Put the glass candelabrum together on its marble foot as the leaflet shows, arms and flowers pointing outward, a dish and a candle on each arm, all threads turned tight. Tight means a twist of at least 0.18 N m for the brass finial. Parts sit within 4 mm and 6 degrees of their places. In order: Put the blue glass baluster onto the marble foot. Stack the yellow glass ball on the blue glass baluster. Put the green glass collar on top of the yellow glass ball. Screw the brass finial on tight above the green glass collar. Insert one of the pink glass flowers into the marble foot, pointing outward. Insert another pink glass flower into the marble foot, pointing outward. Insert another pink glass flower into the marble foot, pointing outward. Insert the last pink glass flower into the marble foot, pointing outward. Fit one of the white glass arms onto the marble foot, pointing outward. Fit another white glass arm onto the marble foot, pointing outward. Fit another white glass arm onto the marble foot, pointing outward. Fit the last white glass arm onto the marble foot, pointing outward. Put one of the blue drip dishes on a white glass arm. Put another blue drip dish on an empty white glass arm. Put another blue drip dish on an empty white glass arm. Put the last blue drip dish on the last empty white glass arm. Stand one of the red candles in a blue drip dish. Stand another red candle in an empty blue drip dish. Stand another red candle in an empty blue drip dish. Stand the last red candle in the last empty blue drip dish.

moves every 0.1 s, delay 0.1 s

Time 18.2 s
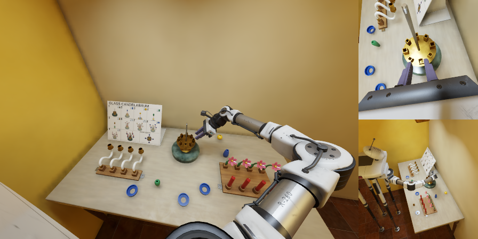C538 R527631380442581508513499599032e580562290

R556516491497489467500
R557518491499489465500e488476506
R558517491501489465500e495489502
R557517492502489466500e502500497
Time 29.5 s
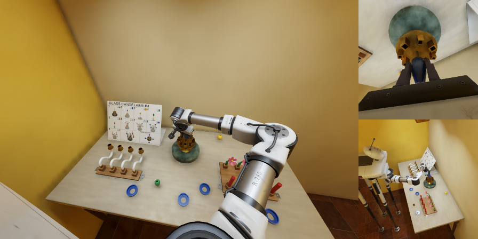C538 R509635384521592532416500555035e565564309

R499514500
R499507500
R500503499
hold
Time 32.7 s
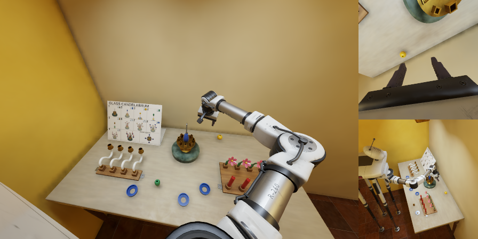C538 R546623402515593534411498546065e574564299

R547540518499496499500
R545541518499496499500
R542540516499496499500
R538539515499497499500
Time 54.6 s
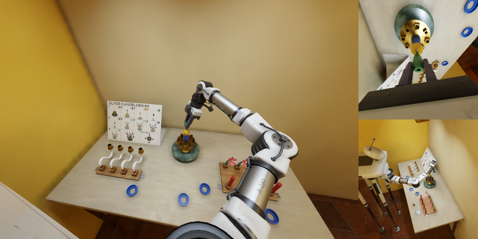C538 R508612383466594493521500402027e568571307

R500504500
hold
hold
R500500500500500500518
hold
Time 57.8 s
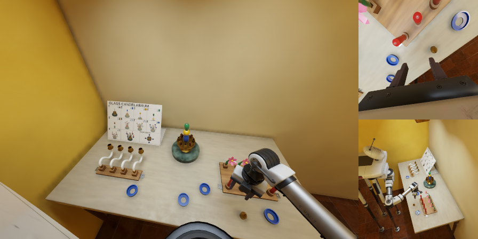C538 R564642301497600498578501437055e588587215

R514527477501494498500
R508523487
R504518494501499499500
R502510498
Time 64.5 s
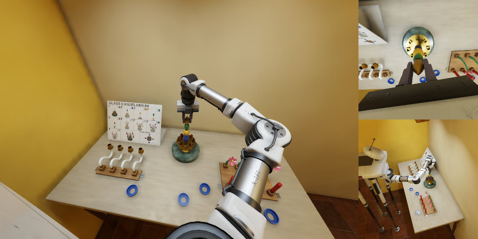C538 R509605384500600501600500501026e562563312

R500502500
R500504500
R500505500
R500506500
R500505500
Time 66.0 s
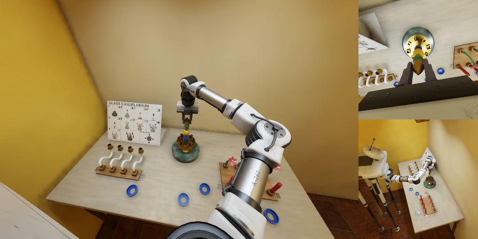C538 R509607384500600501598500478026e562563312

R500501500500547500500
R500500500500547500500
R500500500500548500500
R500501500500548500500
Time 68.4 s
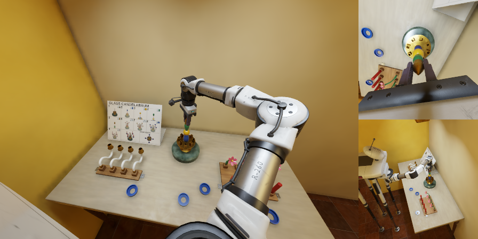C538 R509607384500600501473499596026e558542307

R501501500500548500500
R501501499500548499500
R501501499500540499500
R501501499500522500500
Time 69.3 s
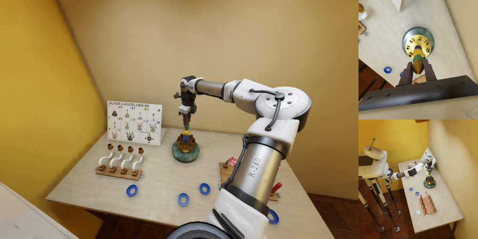C538 R509607384500600501552499585026e554536306

R501495499e504505500
R501492499e503505501
R500499499500500500500e500500500
hold
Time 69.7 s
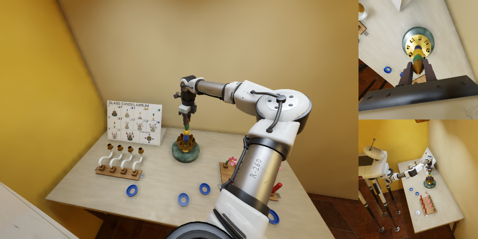C538 R509607383500600501552499585026e555537306

hold
hold
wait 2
R501499499500499500511
hold
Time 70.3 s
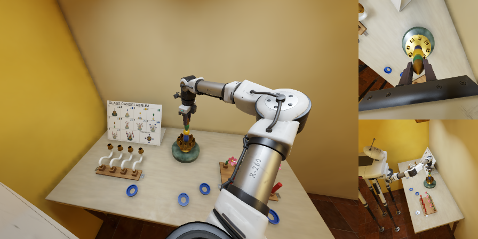C538 R509607384500600501553499585026e555537306

hold
hold
hold
R499500500500484500500e508517504
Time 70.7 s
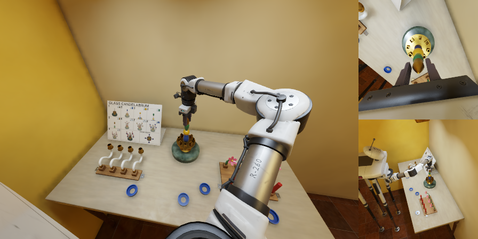C538 R509607384500600501552499585037e555537306

R500500500500461500500e515535508
R501500501500447500500
R501500501500443500500
R499500499500442499500
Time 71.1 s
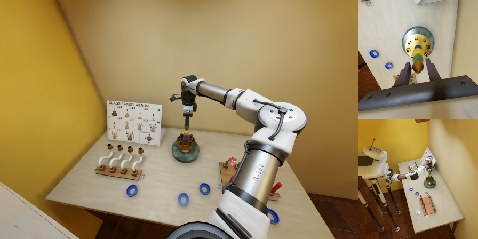C538 R509607384500600501497499600037e559546308

R500500499500442500500
R500500500500442500500
R500500501500442500500
R499500500500441500500
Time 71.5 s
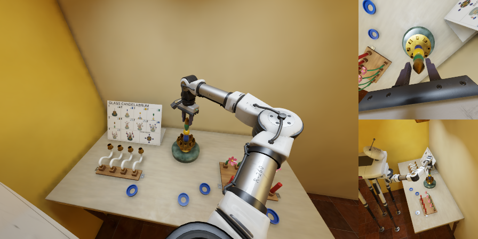C538 R509607383500600501422500563037e560551309

R500500500500441500500
R501500500500442500500
R501500500500442500500e501505501
R500500500500442500500
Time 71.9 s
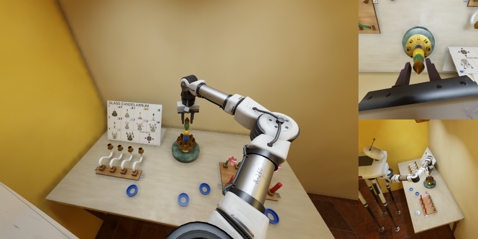C538 R509607383500600500402500482037e561555310

R500500500500442500500
R500500501500441500500
R499500501500441500500
R499500500500442500500
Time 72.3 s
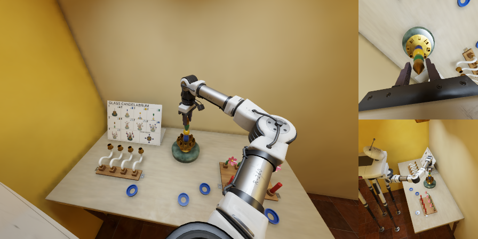C538 R509607384500600501450501413037e562558310

R500500500500442500500
R500500500500442500500
R500500500500442500500
R500500500500442500500
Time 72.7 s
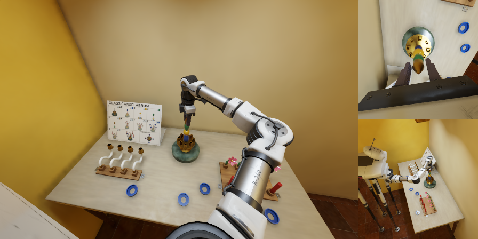C538 R509607384500600501533501406037e562561311

R500500500500442500500
R500500500500441500500
R500500500500441499500
R500500500500442499500
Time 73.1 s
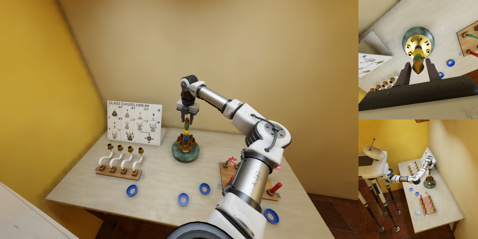C538 R509607384500600501593500464037e562564311

R500500500500442500462
R500500500500457500500
R500500500500480500500
hold
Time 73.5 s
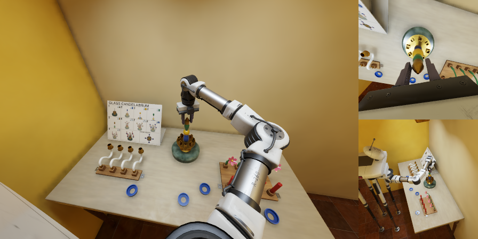C538 R509607384500600501595499532029e562565312

hold
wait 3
R500500500500524500500
R500500500500548500500
R500500500500557500500
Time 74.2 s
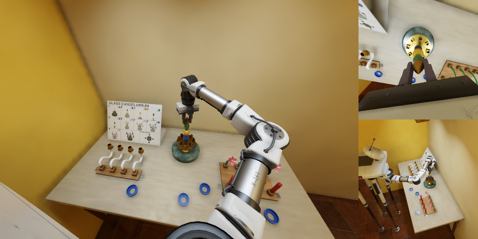C538 R509607384500600501598500521026e562565312

R500500500500558500500
R500501500500558500500e500499500
R501501500500558500500
R500501500500558500500
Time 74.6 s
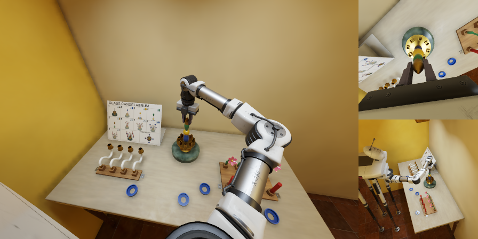C538 R509607384501600501580500440026e562563312

R501501500500559500500
R500501500500559500500
R500501500500558500500
R501501500501558500500
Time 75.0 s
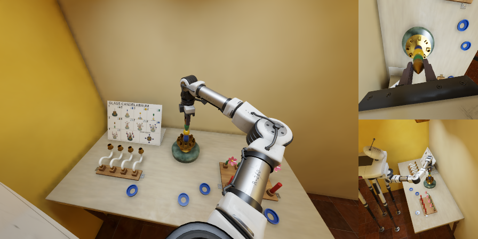C538 R509607384501600500507500400026e562561311

R501501500501559500500
R501501500500559500500
R500501500500558500500
R500501500500558500500
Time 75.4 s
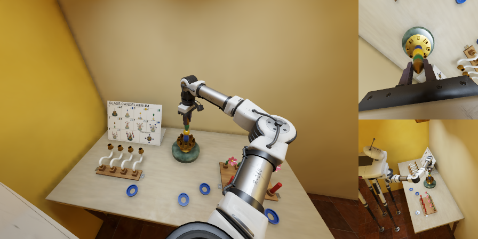C538 R509607384500600500429500430026e562558310

R500501500500558500500
R501501500500558500500
R500501500500558500500
R500501500500559500500
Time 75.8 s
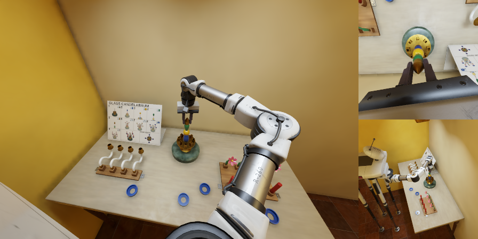C538 R509607384500600500400500508026e561553310

R500501500500559500500
R500501500500558500500
R500501500500558500500e497491498
R500501500500558500500e500501500
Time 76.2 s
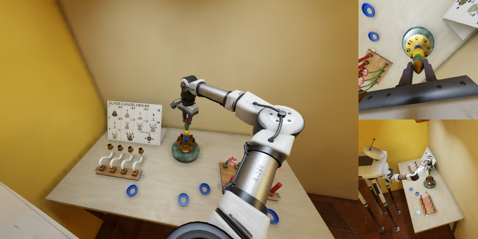C538 R509607384500600501441499581026e560548309

R500501500500558500500e501504501
R500501500500558500500
R500501500500555500500
R500501500500535500500
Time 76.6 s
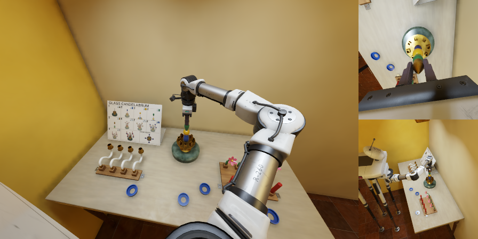C538 R509607384500600501523499597026e559547308

hold
R500501500500502500500
hold
hold
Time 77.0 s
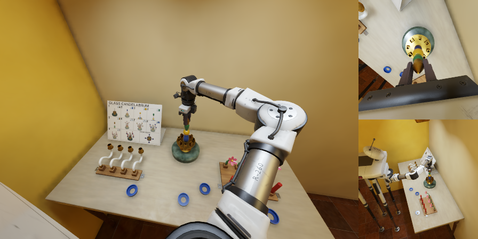C538 R509607384500600501552499585026e559545308

R500501500500499500511
hold
hold
hold
R500500500500496500500
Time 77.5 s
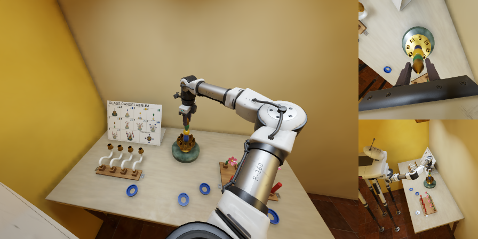C538 R509607384500600501552499586037e559545308

R500500500500476500500
R500500500500454500500
R500500500500443500500
R500499500500441500500
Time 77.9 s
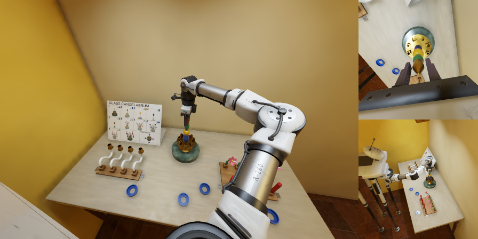C538 R509607384500600501520499598037e559548308

R500499500500441500500
R500500500500442500500
R500501500500442500500
R500500500500441500500
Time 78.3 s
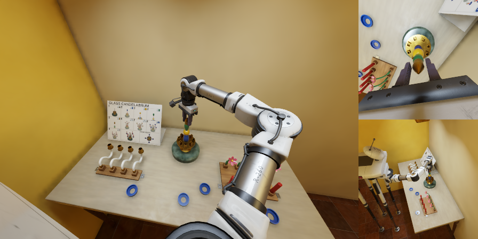C538 R509607384500600500438500579037e561552309

R500500500500441500500
R501500500501441500500
R500500500501441500500
R500500500500441499500
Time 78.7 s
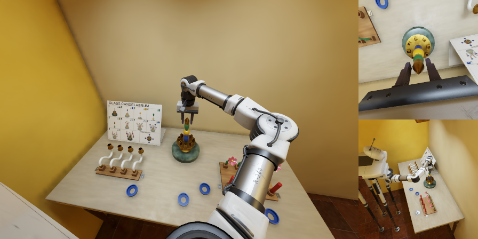C538 R509607384500600501400500504037e562556310

R500500500500441499500
R500500501500442500500
R500500500500442500500e501511502
R500500500500441500500
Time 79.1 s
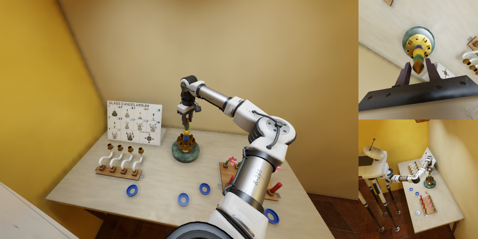C538 R509607384501600501433501426037e562559311

R500500500500441500500
R500500500499441499500
R499500500500441500500
R500500501500441500500
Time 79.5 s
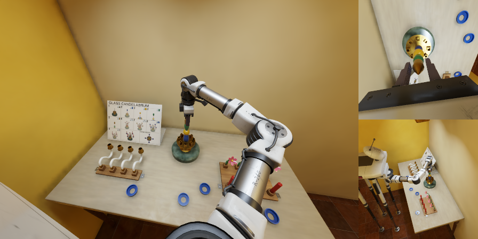C538 R509607384501600501513501401037e562563311

R501500500500442500500
R500500500500442499500
R500500500500441499500
R499500500500441500500
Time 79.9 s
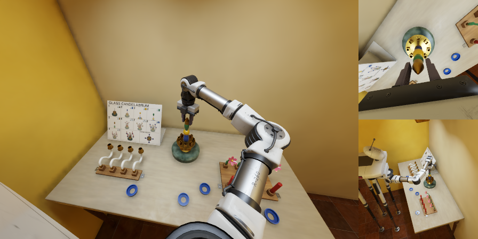C538 R509607384500600501584500446037e562565312

R499500500499441500500
R500500500500445499462
R500500500500466500500
R500500500500487500500
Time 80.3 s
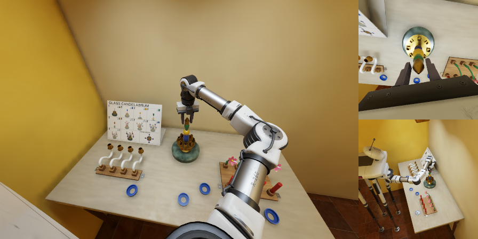C538 R509607384500600501596499527037e562566312

hold
hold
hold
hold
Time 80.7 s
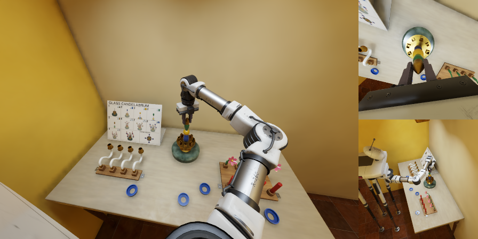C538 R509607384500600501592499538026e562566312

hold
R500500500500525500500
R500500500500549500500
R500500500500558500500e500499500
R500500500500558500500
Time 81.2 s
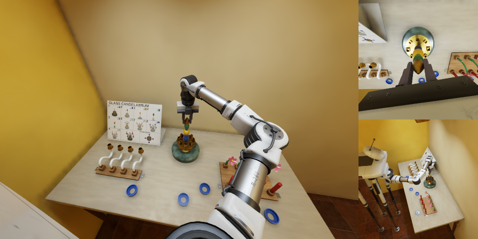C538 R509607384501600501600499494026e562565312

R500500500500559500500
R500500500500559501500
R500500500500559501500
R500500500500559500500
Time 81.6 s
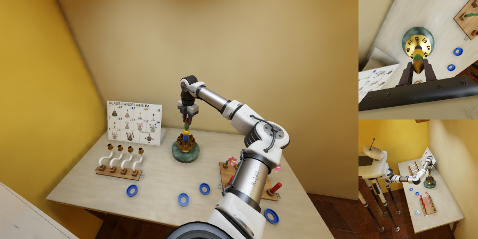C538 R509607384500600500560500420026e562565312

R500500500501559500500
R500501500501559500500
R500501500500559500500
R500501500501558500500e500497499
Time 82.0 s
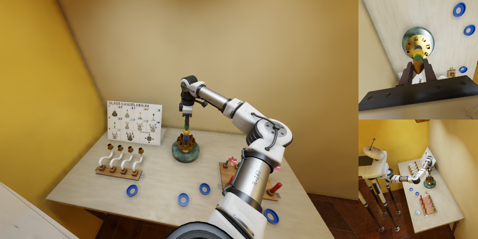C538 R509607384500600500477500403026e562562311

R500501500501558500500
R500501500500559500500
R500501500500559500500
R500501500500559500500
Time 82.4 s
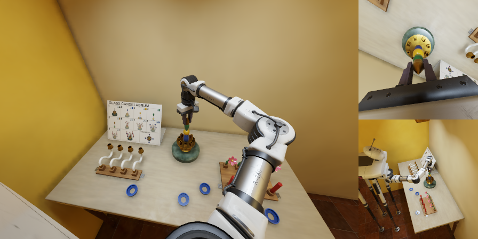C538 R509607384500600500411500454026e562559311

R500501500500559500500
R500501500500559500500
R500501500500559500500
R500501500500559500500
